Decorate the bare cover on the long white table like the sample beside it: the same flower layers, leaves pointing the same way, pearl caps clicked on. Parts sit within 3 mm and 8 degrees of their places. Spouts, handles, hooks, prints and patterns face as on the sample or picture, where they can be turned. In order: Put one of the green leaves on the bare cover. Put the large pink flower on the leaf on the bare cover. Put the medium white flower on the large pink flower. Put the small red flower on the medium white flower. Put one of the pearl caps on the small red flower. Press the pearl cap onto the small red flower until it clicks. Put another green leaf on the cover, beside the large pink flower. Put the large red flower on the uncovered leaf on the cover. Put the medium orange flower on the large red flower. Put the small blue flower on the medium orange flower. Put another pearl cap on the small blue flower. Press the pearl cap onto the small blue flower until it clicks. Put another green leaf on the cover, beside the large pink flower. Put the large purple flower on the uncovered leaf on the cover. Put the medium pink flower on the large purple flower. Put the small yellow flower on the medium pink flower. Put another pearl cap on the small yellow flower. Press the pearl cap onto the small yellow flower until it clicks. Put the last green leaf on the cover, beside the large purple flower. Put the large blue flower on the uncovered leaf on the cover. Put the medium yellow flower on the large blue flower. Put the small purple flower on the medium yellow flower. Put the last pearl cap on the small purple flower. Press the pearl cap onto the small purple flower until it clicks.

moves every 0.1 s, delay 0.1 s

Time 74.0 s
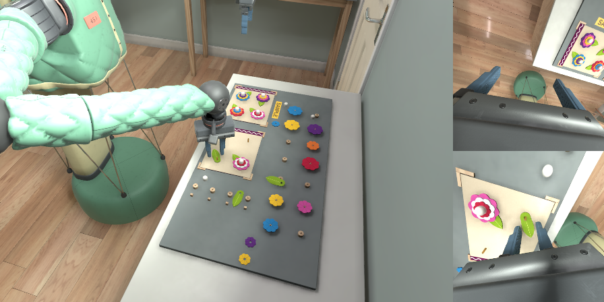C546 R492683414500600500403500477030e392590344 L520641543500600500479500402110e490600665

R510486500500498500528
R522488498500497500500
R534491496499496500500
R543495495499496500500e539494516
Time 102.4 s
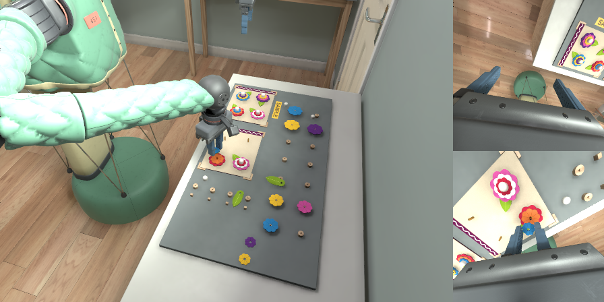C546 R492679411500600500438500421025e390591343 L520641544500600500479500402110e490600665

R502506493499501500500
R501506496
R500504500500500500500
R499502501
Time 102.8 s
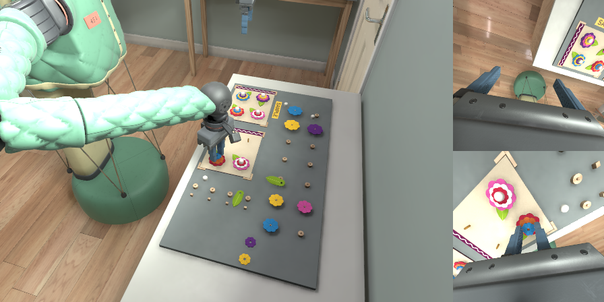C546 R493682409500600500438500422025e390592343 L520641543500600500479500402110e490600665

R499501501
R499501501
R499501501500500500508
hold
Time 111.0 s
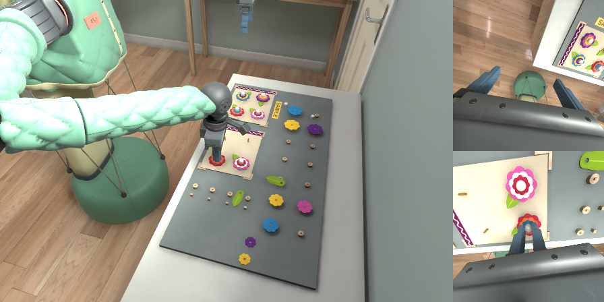C546 R493682409500600500485500401023e390592343 L520641543500600500479500402110e490600665

hold
hold
hold
R499496501
R500493501
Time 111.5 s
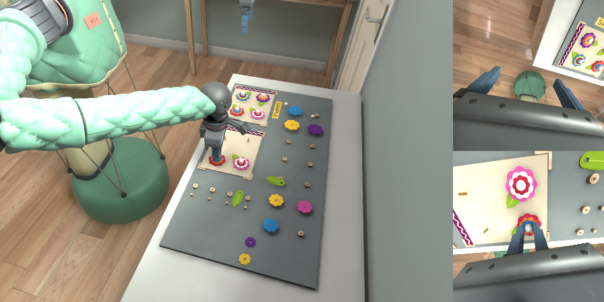C546 R493682409500600500485500401020e390592343 L520641543500600500479500402110e490600665

R500491501
R499491501
R499493501
hold
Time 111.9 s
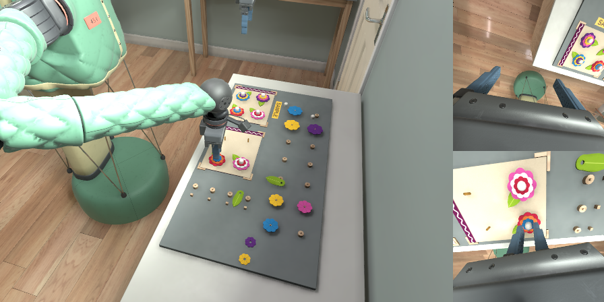C546 R493679409500600500485500401020e389591343 L520641544500600500479500402110e490600665

hold
R499499501500500500480
hold
hold
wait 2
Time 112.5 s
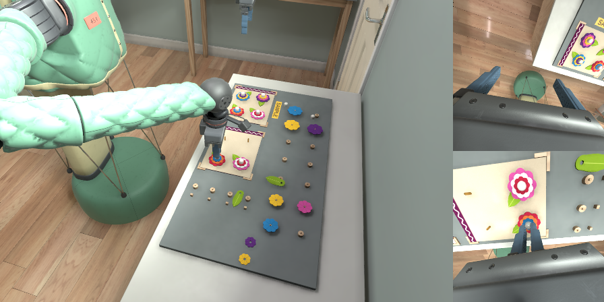C546 R493679409500600500485500401000e389591343 L520641543500600500479500402110e490600665

hold
hold
R499500501
R499503501
R499506501e510500503
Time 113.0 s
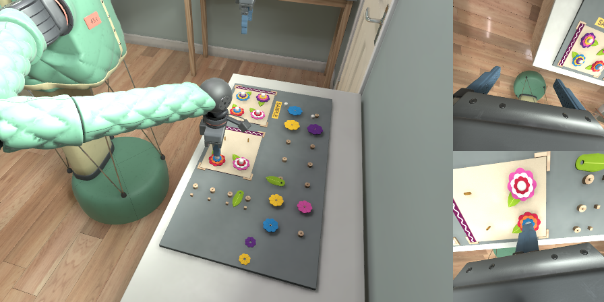C546 R493679409500600500485500401000e389591343 L520641543500600500479500402110e490600665

R500507501
R499511501
R499514501
R499516501
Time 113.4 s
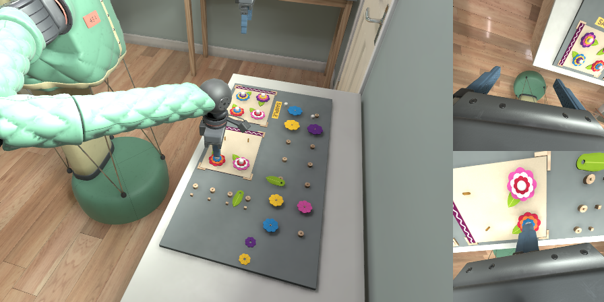C546 R493680409501600500485500401000e390591343 L519641544500600500479500402110e490600665

R499518501
R499519500
hold
hold
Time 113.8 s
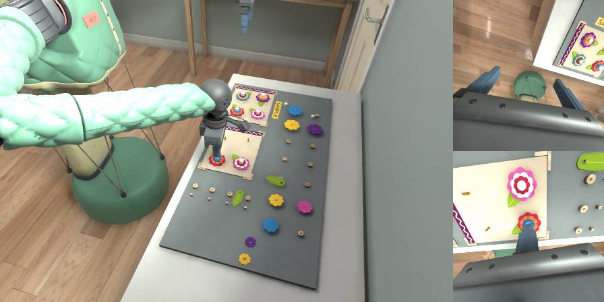C546 R493680409501600499485500401000e391591343 L519641544500600500479500402110e490600665

R499512500
R499506500
R499502501
R499499502
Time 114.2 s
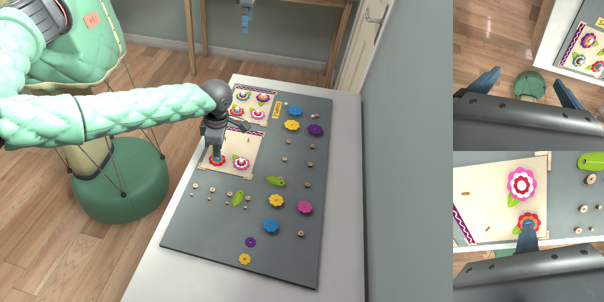C546 R493680409499600500485500401000e390591343 L520641544500600500479500402110e490600665

hold
hold
hold
hold
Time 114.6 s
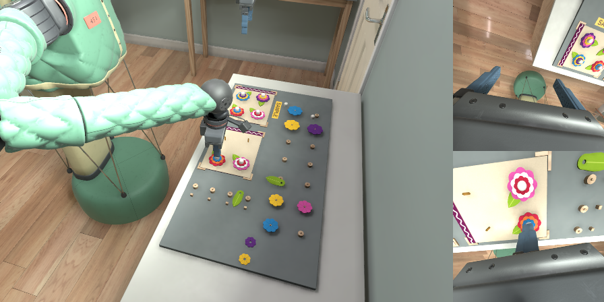C546 R493680409500600500485500401000e390591343 L520641543500600500479500402110e490600665

hold
R499498501
R499496501
R499494501
R499493501
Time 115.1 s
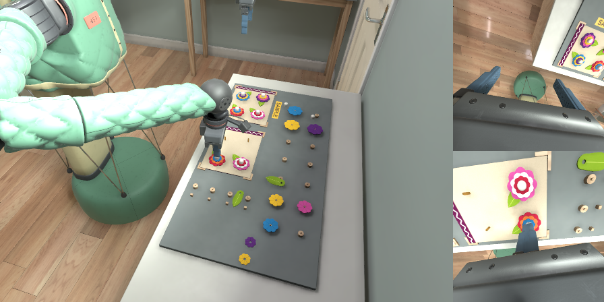C546 R493679409500600500485500401000e389591343 L520641543500600500479500402110e490600665

R499493501500499500500
R500495500500497500500
R501497496500492500500e507496503
R503498491500487500500e507498503
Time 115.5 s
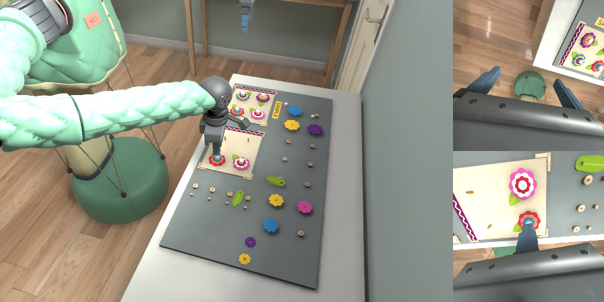C546 R493678409500600500488500401000e389590343 L520641544500600500479500402110e490600665

R505498485500484500500
R506498481500482500500
R507498477500481500500
R508498476499481500500
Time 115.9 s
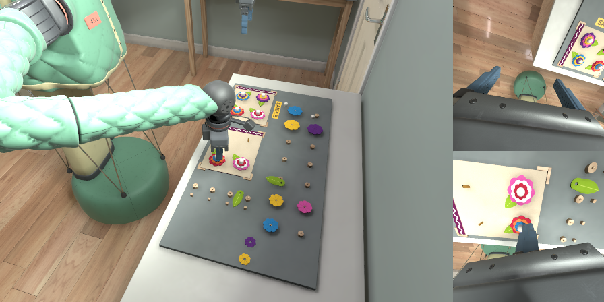C546 R496677402500600501512501401000e387591342 L520641543500600500479500402110e490600665

R508499474499480500500
R508499475500480500500
R508499475500481500500e505501501
R509498475500481499500e507499502
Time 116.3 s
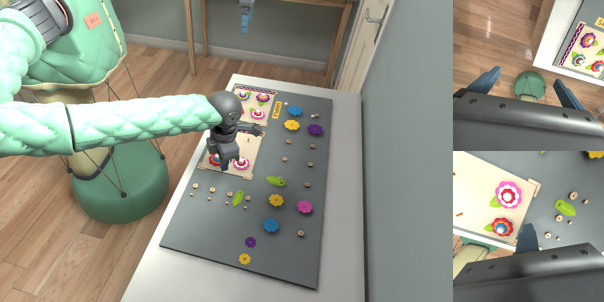C546 R499678391499600501540501408000e386592342 L520641543500600500479500402110e490600665

R509498475500481499500
R508498475499481500500
R508498475499481500500
R508498477500481500500
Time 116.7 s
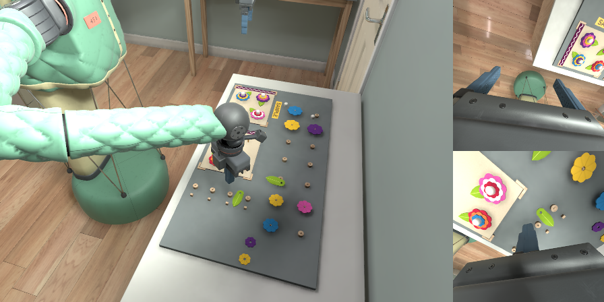C546 R503678380500600500564500423000e386593342 L520641543500600500479500402110e490600666

R507500479500481500500
R506502484499481499500
R503504490499481499500e511500503
R501505495500482500500
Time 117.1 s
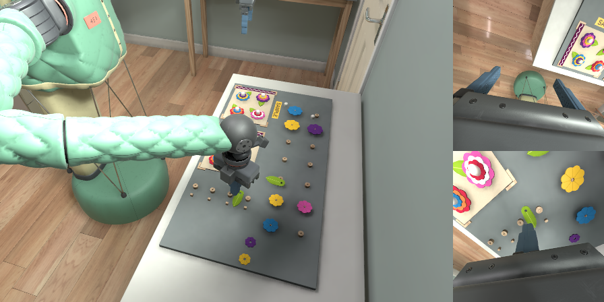C546 R507679371500600500583500444000e386593342 L520641543500600500479500402110e490600666

R500504499500487500500
R499503500500492500500
R499501501500496500500
hold
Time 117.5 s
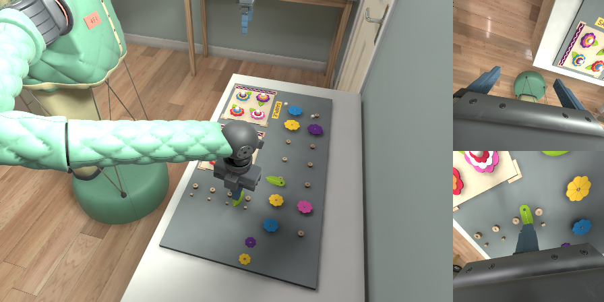C546 R507681370500600501591500459000e387594342 L520641544500600500479500402110e490600666

hold
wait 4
R500498504
R502499508
R503500510499499500500
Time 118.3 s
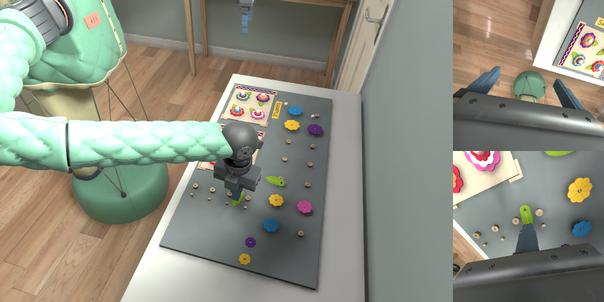C546 R507681371500600501591500460000e388594342 L520641543500600500479500402110e490600666

R503502509
R502504506
R500506503
R499506501
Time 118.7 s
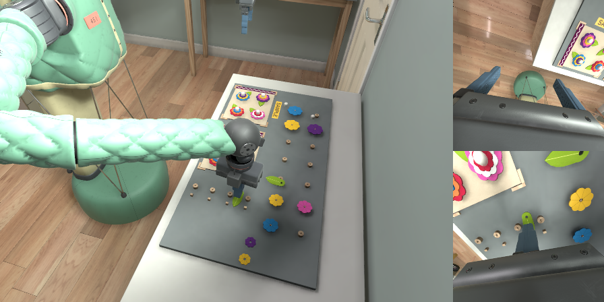C546 R508683374500600500592500460000e390594343 L520641544500600500479500402110e490600666

R499505501
R499504501
R499503502
R500501503
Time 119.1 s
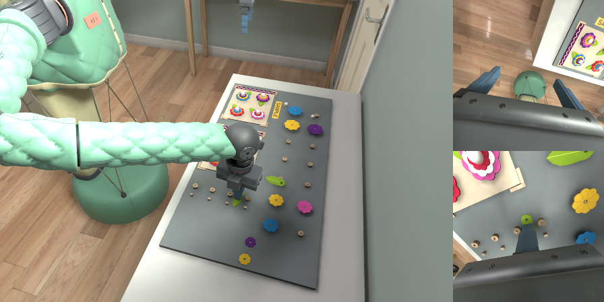C546 R508686374500600500592500460000e390595343 L520641543500600500479500402110e490600666

R501500505
R502500508
R503500510
R504500512
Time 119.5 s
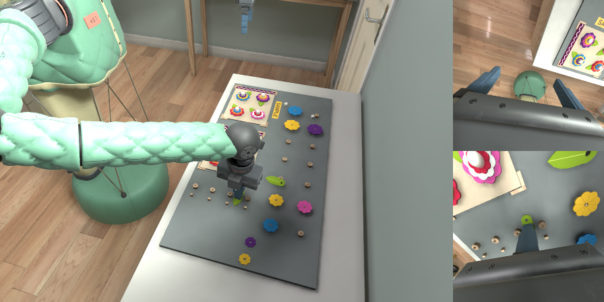C546 R509686376500600500592500460000e392595343 L520641543500600500479500402110e490600665

R504500513
R504500513
R504500511
R502499509e514498505
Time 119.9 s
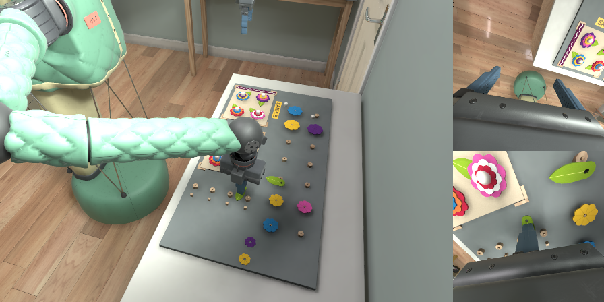C546 R511686380500600500592500460000e395595344 L520641543500600500479500402110e490600665

R501499507
R500497504
R499495502500500500531
R499491501
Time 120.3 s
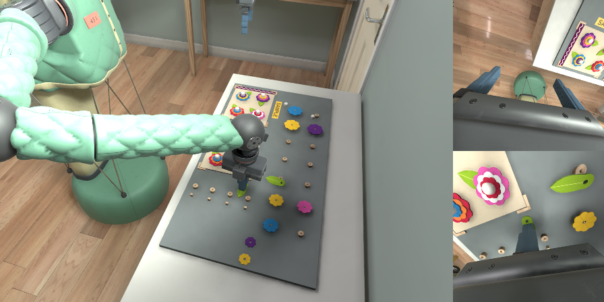C546 R512686382500600500592500460000e396594345 L520641543500600500479500402110e490600665

R499487501
R498487499
R498489498
R498493497
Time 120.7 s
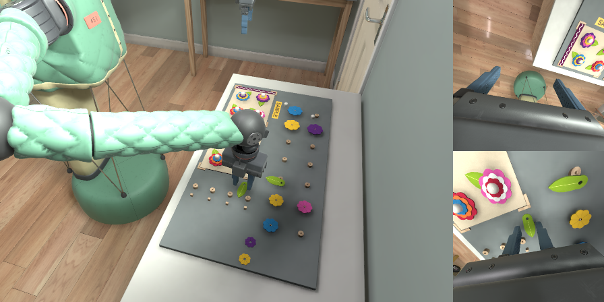C546 R511682382500600500592500460031e394593344 L520641544500600500479500402110e490600666

R498496498
R499498499
hold
hold
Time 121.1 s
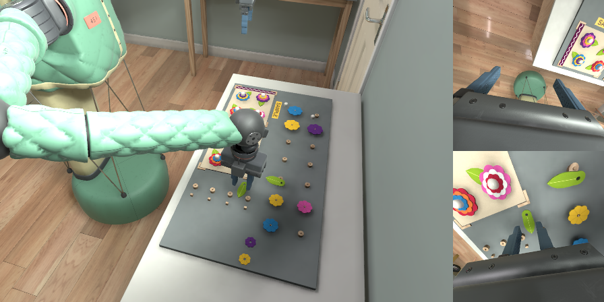C546 R511681381500600500592500460031e394593344 L520641543500600500479500402110e490600666

hold
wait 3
R499503501500499499500
R499508501500498499500
R499510501
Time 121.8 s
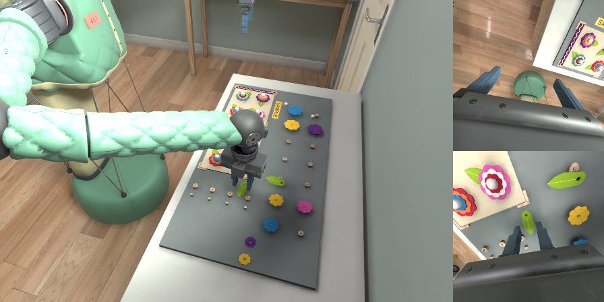C546 R511683381500600500592500462031e394594344 L520641544500600500479500402110e490600666

R500509501
R499506501
R499503501
hold
